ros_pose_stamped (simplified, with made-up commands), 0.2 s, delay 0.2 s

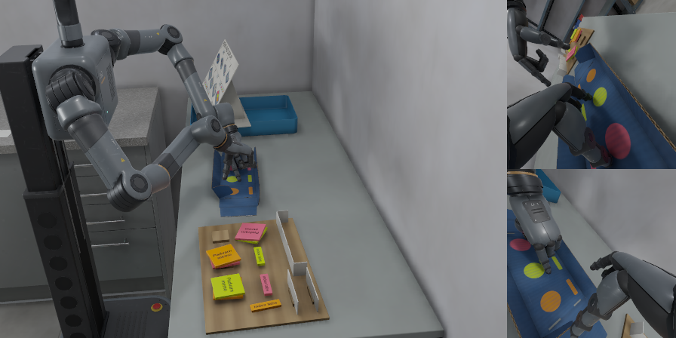R 518 -17 98, 6 3 -100, 92 38 6, 71, tips 17 -13 122, 29 105 124, 6 44 75, -13 40 67. L 521 147 15, 31 1 -95, -7 100 -1, 71, tips 17 12 121, 29 -108 123, 6 -44 75, -13 -40 67. Base. Camera 454 -1511 909, 6 88 -47, 100 -9 -3
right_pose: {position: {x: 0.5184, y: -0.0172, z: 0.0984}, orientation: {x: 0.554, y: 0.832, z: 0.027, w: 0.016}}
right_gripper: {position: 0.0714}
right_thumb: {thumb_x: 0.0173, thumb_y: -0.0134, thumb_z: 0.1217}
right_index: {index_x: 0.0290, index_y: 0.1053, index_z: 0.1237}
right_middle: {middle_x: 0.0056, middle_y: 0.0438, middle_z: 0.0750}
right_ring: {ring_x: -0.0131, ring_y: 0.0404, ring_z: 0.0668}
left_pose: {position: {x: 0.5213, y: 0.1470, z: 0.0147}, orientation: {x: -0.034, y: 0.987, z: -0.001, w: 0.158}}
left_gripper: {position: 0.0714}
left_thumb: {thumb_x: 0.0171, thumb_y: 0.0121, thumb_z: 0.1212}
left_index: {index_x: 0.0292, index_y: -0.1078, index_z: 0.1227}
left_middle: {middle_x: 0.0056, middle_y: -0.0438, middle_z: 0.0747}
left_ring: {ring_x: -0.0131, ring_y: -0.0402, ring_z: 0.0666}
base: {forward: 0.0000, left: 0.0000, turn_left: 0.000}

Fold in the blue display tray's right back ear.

right_pose: {position: {x: 0.5466, y: -0.0850, z: 0.0960}, orientation: {x: 0.550, y: 0.826, z: -0.101, w: -0.070}}
right_gripper: {position: 0.0713}
right_thumb: {thumb_x: 0.0176, thumb_y: -0.0129, thumb_z: 0.1222}
right_index: {index_x: 0.0291, index_y: 0.1054, index_z: 0.1240}
right_middle: {middle_x: 0.0056, middle_y: 0.0438, middle_z: 0.0752}
right_ring: {ring_x: -0.0132, ring_y: 0.0404, ring_z: 0.0669}
left_pose: {position: {x: 0.5237, y: 0.1530, z: -0.0024}, orientation: {x: -0.043, y: 0.987, z: 0.010, w: 0.152}}
left_gripper: {position: 0.0563}
left_thumb: {thumb_x: 0.0252, thumb_y: 0.0081, thumb_z: 0.1222}
left_index: {index_x: 0.0282, index_y: -0.1048, index_z: 0.1226}
left_middle: {middle_x: 0.0056, middle_y: -0.0437, middle_z: 0.0745}
left_ring: {ring_x: -0.0130, ring_y: -0.0399, ring_z: 0.0671}
base: {forward: 0.0001, left: 0.0000, turn_left: 0.000}
